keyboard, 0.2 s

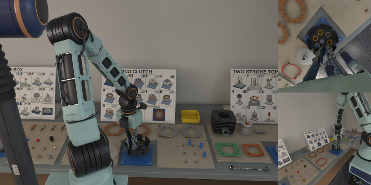R -42 744 914, 5 100 5, 84 -1 -55, 13. Base. Camera 824, -1 47 88, 100 2 0

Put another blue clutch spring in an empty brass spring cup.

> a1 f4 w1 x6
